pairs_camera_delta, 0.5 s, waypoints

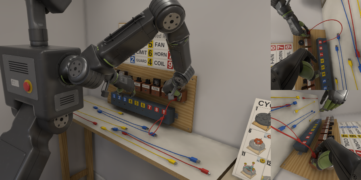R 196 39 1055, 45 57 69, -74 -20 65, 8, tips 16 32 123, 15 64 125, 7 45 64, -10 42 57, -22 41 51. L -44 25 1079, -2 49 87, -100 0 -2, 15, tips 15 -25 124, 15 -68 125, 7 -43 74, -10 -41 66, -21 -39 59. Base. Camera 509, 1 -96 -27

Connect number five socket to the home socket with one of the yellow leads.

R: position x=-15 y=-17 z=-25 rotation rx=+0.0 ry=+1.0 rz=+0.4 grip=+8 thumb thumb_x=-2 thumb_y=-6 thumb_z=+1 index index_x=+0 index_y=+5 index_z=+0 middle middle_x=-1 middle_y=-1 middle_z=+10 ring ring_x=+0 ring_y=-1 ring_z=+6 little little_x=+0 little_y=-1 little_z=+6 | L: position x=-2 y=-1 z=+4 rotation rx=+0.0 ry=-0.5 rz=-0.1 grip=-1 thumb thumb_x=+0 thumb_y=+0 thumb_z=+0 index index_x=+0 index_y=+0 index_z=+0 middle middle_x=+0 middle_y=+0 middle_z=+0 ring ring_x=+0 ring_y=+0 ring_z=-1 little little_x=+0 little_y=+0 little_z=+0 | base forward=+0 left=+0 turn_left=+0.0
